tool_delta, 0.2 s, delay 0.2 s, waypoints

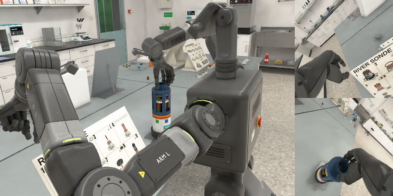R 55 348 1131, 0 100 0, 52 0 85, 48, tips 15 16 124, 21 80 125, 3 79 125, -13 73 121, -28 76 109. L -304 295 545, 0 100 0, 85 0 -52, 9, tips 15 -30 124, 15 -65 125, 6 -43 74, -10 -40 66, -22 -39 60. Base. Camera 626, -1 34 94, 100 3 0

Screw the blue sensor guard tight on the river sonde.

R502501499500500455502t500499500i500501500m500501500r500502500l500502500 L500501500500500500501t500500500i500500500m500499500r500499499l500500500 B500501500
